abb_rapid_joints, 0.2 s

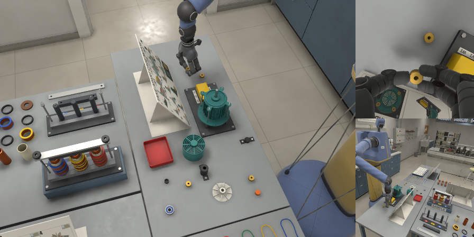R joints 87 65 -118 89 -59 1 2, 677 -619 75, -2 3 -100, -37 93 3, 12, tips 0 -19 158, 15 16 160, -15 16 160. Torso joints 887. Base. Camera 1033 484 1357, -15 -54 -83, -96 27 0
MoveAbsJ [86.6,65.5,-117.9,88.5,-59.4,0.8,1.7], vmax, fine, tool0;
g_MoveTo 12.4;
Set_thumb [0.0,-19.0,158.3];
Set_index [15.2,16.1,160.1];
Set_middle [-15.2,15.9,159.7];
Set_torso [886.6];
Set_base [0.0,0.0,0.0];

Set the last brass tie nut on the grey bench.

MoveAbsJ [83.4,65.6,-117.5,84.0,-56.2,1.7,13.7], vmax, fine, tool0;
g_MoveTo 0.0;
Set_thumb [0.0,-15.3,157.0];
Set_index [15.2,12.7,158.8];
Set_middle [-15.2,13.0,158.5];
Set_torso [884.8];
